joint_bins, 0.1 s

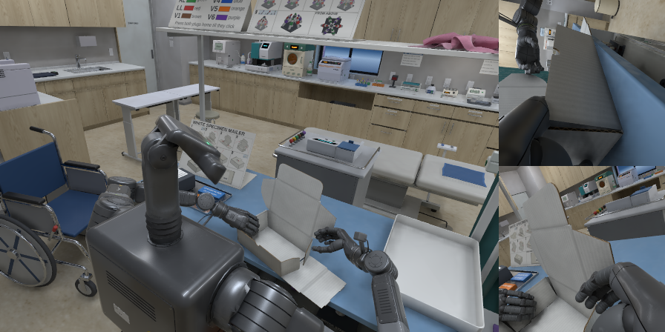R joints 30 52 -27 100 111 -46 11, 477 -165 139, -15 87 -46, 96 24 14, 45, tips 15 17 124, 21 76 126, 4 77 126, -13 77 122, -28 79 109. L joints 62 55 -82 102 108 -19 -91, 502 117 27, 64 -26 -72, 16 97 -21, 17, tips 11 -33 123, 20 -64 123, 4 -66 124, -13 -66 122, -27 -69 110. Torso joints 306. Base. Camera -287 -373 788, 75 48 -45, 56 -83 4

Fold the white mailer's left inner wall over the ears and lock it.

128 128 128 128 128 128 128 117 128 128 128 128 128 128 128 128 128 128 128 128 128 128 128 128 128 128 128 128 128 128 6 129 122 126 127 131 127 128 129 127 129 129 127 128 128 128 128 128 128 128
